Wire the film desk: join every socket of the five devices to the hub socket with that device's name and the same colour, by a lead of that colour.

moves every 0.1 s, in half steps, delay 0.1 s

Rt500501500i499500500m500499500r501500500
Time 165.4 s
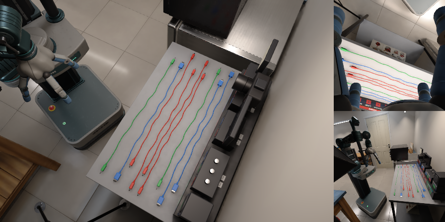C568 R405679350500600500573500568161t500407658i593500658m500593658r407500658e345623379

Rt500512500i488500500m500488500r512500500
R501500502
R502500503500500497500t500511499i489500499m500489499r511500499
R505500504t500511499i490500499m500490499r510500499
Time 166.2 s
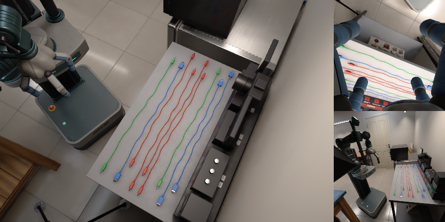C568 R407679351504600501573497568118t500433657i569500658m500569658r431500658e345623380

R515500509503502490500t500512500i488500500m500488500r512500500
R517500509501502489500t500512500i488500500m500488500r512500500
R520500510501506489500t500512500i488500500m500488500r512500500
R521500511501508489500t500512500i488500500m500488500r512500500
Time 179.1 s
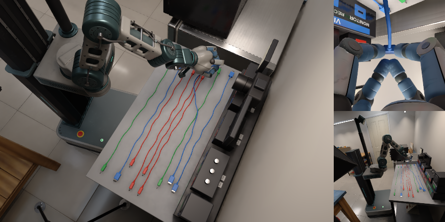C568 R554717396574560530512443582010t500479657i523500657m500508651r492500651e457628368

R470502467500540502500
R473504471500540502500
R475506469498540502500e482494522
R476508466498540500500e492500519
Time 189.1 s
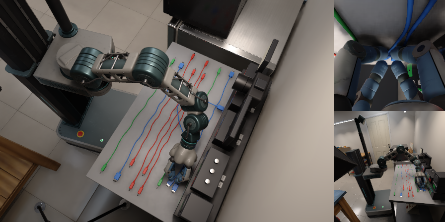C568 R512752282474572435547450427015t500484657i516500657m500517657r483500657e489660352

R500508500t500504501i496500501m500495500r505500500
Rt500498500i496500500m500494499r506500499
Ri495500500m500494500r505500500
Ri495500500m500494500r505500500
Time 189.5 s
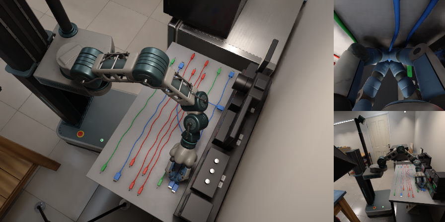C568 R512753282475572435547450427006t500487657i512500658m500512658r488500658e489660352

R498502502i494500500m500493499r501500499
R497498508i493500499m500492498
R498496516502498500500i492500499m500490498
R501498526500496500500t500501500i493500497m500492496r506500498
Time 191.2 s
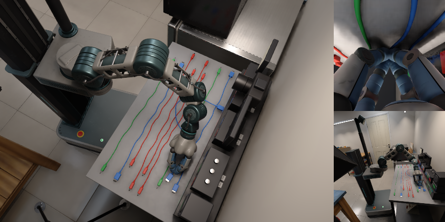C568 R512752290476571434549451428005t500489660i510500661m500513661r489500660e489657357

Rt500473499i536500493
R500506502502498500500t500475500i531500496
Rt500477502i524500500m500505500
Rt500479503i520500504
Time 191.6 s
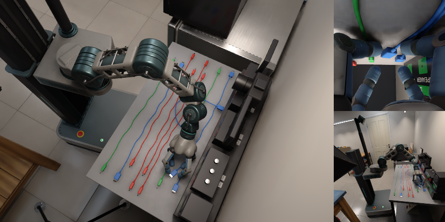C568 R512751290477571434549450429047t500470653i537500648m500536657r464500658e489656357

Rt500492503i510500507m500494498r507500498
Rt500501502i497500507m500487496r514500496
Rt500507500i490500504m500481493r520500493
R498516500i491500503m500486495
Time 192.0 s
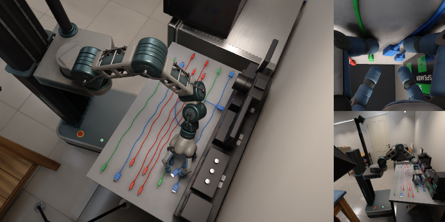C568 R513750290478572434549450429047t500466654i539500651m500532656r469500656e489655357

R498510496t500505500i495500502m500491497r509500497
R498504496t500500502i502500503m500499501r501500501
R498502496i506500503m500503503r496500503
R498498498t500498503i508500504m500504504r495500504
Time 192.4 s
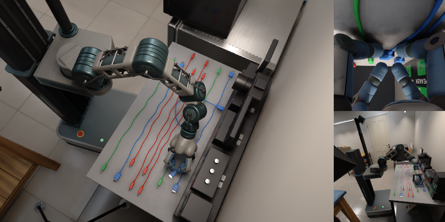C568 R513752291477572435550451428024t500475653i527500652m500518651r483500651e489656357

R498496498t500497502i508500504m500504503r496500503
R500492498t500498502i508500503m500503502r497500502
R500486498i507500503r498500502e490498497
R500470498t500490501i507500503m500515502r484500502
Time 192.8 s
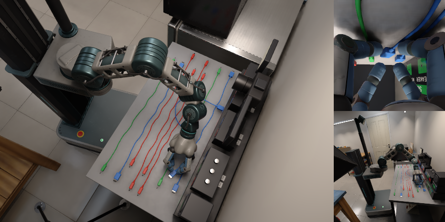C568 R513750291477572435550451428032t500472656i532500655m500523655r478500655e488655357

R498452498i503500502r485500502
R500436500502504498500
R500426498508510497500
R499432494513516495500
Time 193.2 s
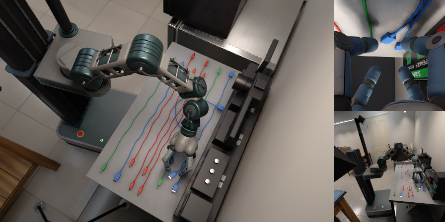C568 R513741290477572435549451428054t500463657i538500658m500536657r464500657e484650357

R499454494519520492500
R499476494519520492500
R499490494515518492500
R500498496512514495500
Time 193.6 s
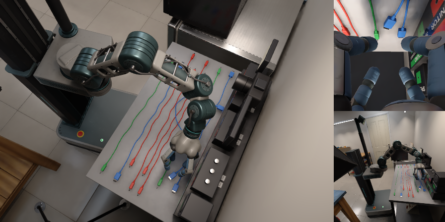C568 R512731290473581448536458417057t500462657i538500658m500538657r462500658e481646355

R500500498508510497500
hold
hold
hold
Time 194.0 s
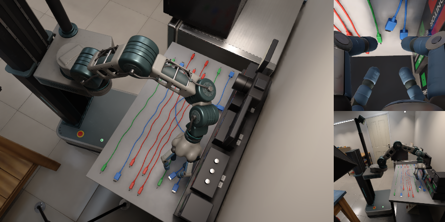C568 R512731289472585455529463412057t500462657i538500658m500538657r462500658e481647352

R498502498498500500500t500501500i497500499m500498499r503500499
R498508496494500503500t500505499i490500497m500492498r509500497
R495514492487498507500t500501500i497500499m500498500r503500499
R495522488481496510500t500505499i492500498m500492498r508500498
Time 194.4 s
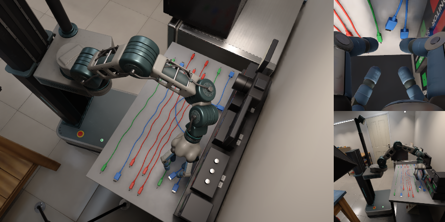C568 R512732289471583452529460413050t500465657i533500656m500534656r467500656e481648352

R492530485475496515500t500501500i499500500m500500501r500500501
R490536481472496517500t500505499i493500498m500493498r507500499
R492542483472496517500t500500501i500500501m500500501r500500501
R492544485475496515500t500499501i505500502m500503501r496500501
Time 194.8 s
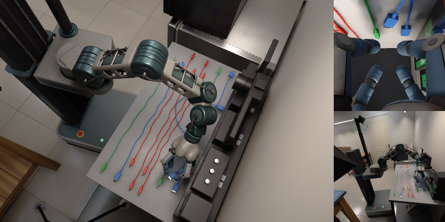C568 R510738285464569438537449422042t500468656i528500655m500529656r472500656e488655355

R493544489481496510500i506500502m500505502r494500502
R495542492488498505500
R498534498494498503500
R500524500
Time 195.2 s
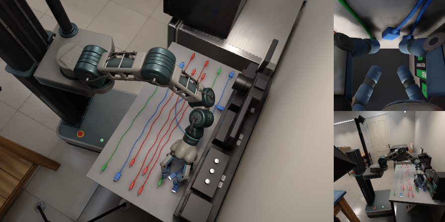C568 R509747282461559429542443429048t500467657i533500657m500534657r467500658e495667356

R496512502
R492504503
R490500505
R492500505
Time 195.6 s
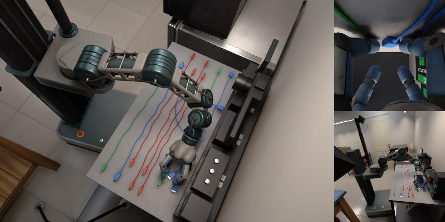C568 R507749283461559429542443430048t500467657i533500657m500534657r466500658e495667356

R494500505
hold
hold
hold
hold
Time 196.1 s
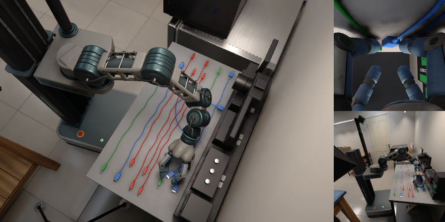C568 R507749283461559429542443430048t500467657i534500657m500534657r466500658e495666356

R502500500500504500500t500502500i497500500m500496499r504500499
R502500500502508498500t500505498i491500497m500490497r510500497
R506502501504512498500t500502500i496500499m500496499r504500499
R508500503504518498500t500499501i501500501m500502501r498500501
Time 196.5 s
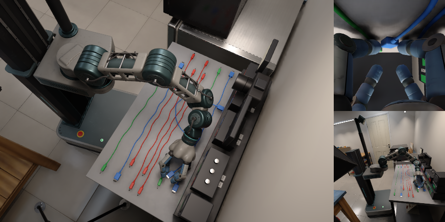C568 R507749283459560431539443428039t500470656i529500656m500528656r472500656e495667356

R510500503504518498500
R508502501504516498500
R502506500504512498500
R500508502i501500500
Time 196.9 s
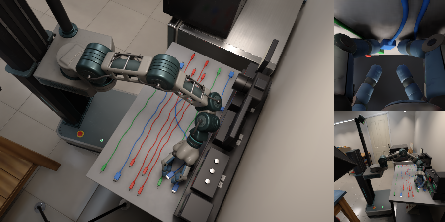C568 R508749284452563438529445422044t500468658i531500657m500531657r469500657e498673356

R500506500
hold
hold
R502504500t500505500i495500500m500494500r506500500
R502506500t500511500i489500500m500488500r512500500
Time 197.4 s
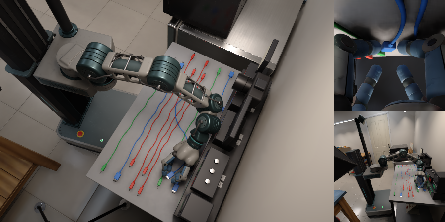C568 R508750284451563440527445421043t500470657i530500657m500531657r469500658e499675355

R502508500t500511500i489500500m500488500r512500500
R500506500t500501500i502500500m500488500r512500500
R498508498t500512493i481500490m500483490r517500490
Rt500525484i463500474m500468475r532500475
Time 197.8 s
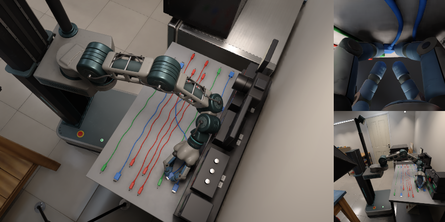C568 R509751284452563439527445421022t500476658i525500657m500517657r483500657e499676355

R500508500t500534476i452500460m500462462r539500462
Rt500530480i457500465m500467470r533500470
R500498500t500518489i471500478m500471476r529500476
R500494500t500520487i468500474m500467472r532500472
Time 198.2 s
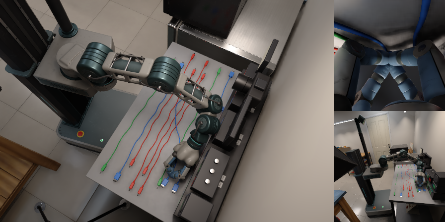C568 R509752284451563439527445421000t500490650i509500649m500509650r492500650e499676355

R500486500t500492507i510500508m500508507r492500507
R500474500i509500507
R500452500t500495505i506500505m500505505r494500505
R500432502t500499501i501500501m500500501r499500501
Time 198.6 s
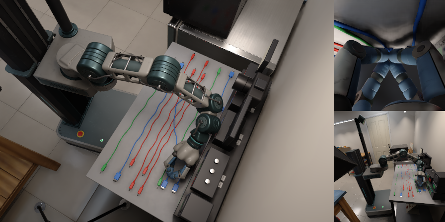C568 R509749284452563439527445421010t500485656i514500655m500513655r487500655e499674355

R500446502t500515491i477500486m500477486r522500486
R498476502t500502500i499500501m500500501r500500501
Rt500507496i489500494m500488493r512500493
Rt500503499i495500497m500493496r506500497
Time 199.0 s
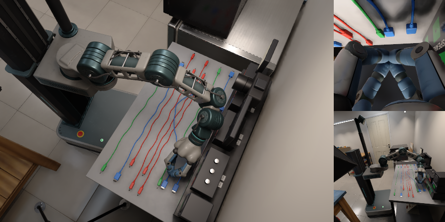C568 R509739285452563439527445421004t500488655i511500654m500511655r490500654e498668356

R500500500500500500500t500490502i511500502m500511502r488500502
R500502496502498500500t500480503i522500503m500522502r478500503
R497506492504494498500m500519502
R495512488504490496500i512500501
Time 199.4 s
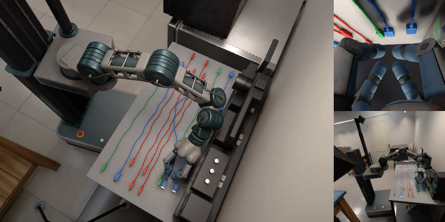C568 R509740284452564439528446421032t500474657i524500657m500524657r476500657e497668356

R493516487506486495500
R492518485508486495500
R492518485508486495500
R495520488506488495500
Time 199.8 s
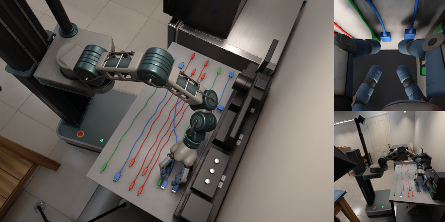C568 R507743281460568438534448422044t500468658i532500657m500531657r468500658e493662353

R495520492506492495500
R497522494504494498500
R497520494
R498518496502498500500
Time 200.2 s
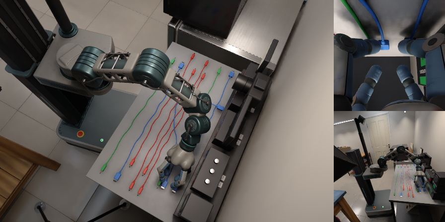C568 R507748279465570438537450422044t500468658i532500657m500531657r468500658e489659351

R498516498
R494510503
R491504507
R485502510
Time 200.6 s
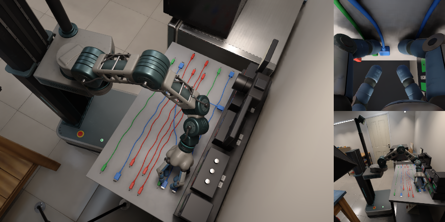C568 R506750279466571438538450422043t500469657i531500657m500531657r468500658e489660350

R481502510i501500501
R483502510t500498500
R485502506
R492500501498500502500t500497501i502500501
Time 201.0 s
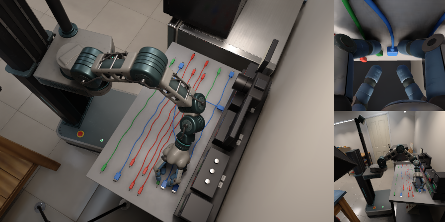C568 R503750281466571438538450422043t500470657i530500657m500531657r468500658e488658351

R497500494494500505500
R503500488489500507500i503500501
R504500481485500508500
R502500480487500507500
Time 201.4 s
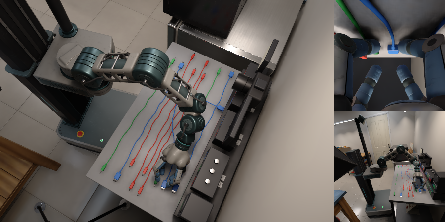C568 R502750280464566434540447425045t500468657i532500658m500531657r468500658e489659351

R496500482488500505500
R492502485490500505500
R495502487i501500500
R497504492496500502500
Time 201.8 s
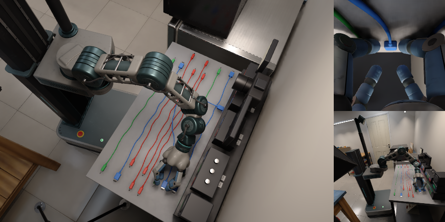C568 R501750276461560430542443429045t500467658i532500658m500531657r468500658e492664351

R498504496
Rt500499500
R500504498t500499500
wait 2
R500506498t500511500i489500500m500489500r512500500
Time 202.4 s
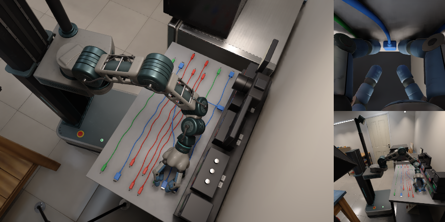C568 R501750276461559429542443430044t500468657i531500657m500531657r468500658e493666351

R500508498
R500508498t500512500i488500500m500488500r513500500
R500506498t500506497i491500496m500492496r509500496
R500508498t500519489i471500483m500475484r526500483
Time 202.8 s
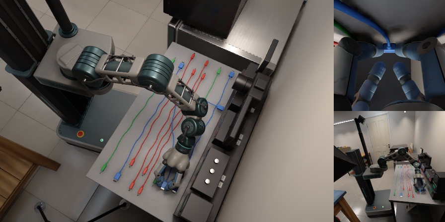C568 R501751275461559429542443430027t500476658i524500658m500521657r479500658e493667351

Rt500531479i456500465m500461468r539500467
Rt500534476i452500459m500464467r535500467
Rt500533478i453500461m500468472r531500472
Rt500532478
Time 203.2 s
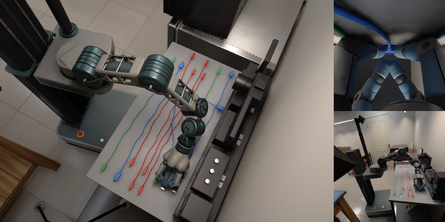C568 R502751275461558429542442430012t500478656i522500657m500509650r493500650e493667351

R498500500
R498490500
R498474500
R500448500t500527483i458500468m500474479r525500479
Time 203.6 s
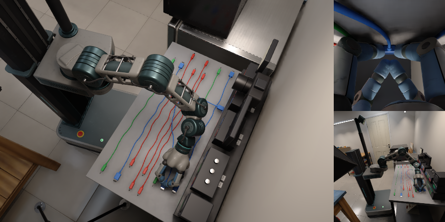C568 R501751275461559429542443430012t500478656i522500657m500509650r493500650e493666351

R500428502t500523487i464500475m500480485r519500485
R503408508500496500500t500517491i471500482m500487491r512500491
R506398515500492500500t500514493i477500486m500492495r508500495
R514402537498484500500m500491495
